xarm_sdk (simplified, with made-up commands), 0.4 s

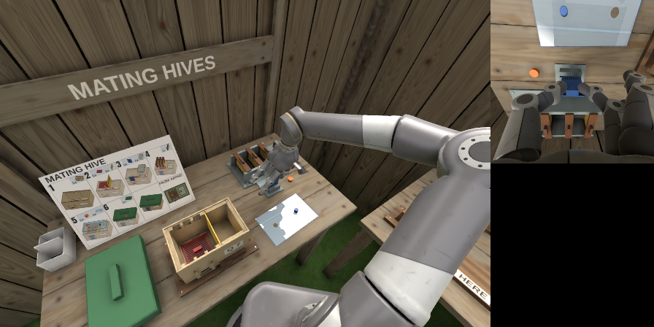R 567 121 914, 4 9 -100, -64 77 4, 19, tips 0 -22 176, 30 99 175, 0 20 177, -30 108 170. Base. Head 9 47. Camera 19 169 1566, 67 11 -73, 16 -99 0
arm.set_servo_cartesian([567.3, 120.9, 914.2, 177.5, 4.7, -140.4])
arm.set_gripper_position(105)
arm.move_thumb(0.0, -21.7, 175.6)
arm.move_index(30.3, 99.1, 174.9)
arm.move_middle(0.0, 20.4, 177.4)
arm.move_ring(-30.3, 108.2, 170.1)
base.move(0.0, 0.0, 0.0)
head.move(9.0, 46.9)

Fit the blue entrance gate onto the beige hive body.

arm.set_servo_cartesian([530.5, 139.9, 999.5, 177.5, 4.6, -140.4])
arm.set_gripper_position(23)
arm.move_thumb(0.0, -13.0, 173.1)
arm.move_index(30.3, 98.9, 175.1)
arm.move_middle(0.0, 6.8, 173.0)
arm.move_ring(-30.3, 108.5, 170.3)
base.move(-0.2, 0.0, 0.0)
head.move(8.9, 46.8)
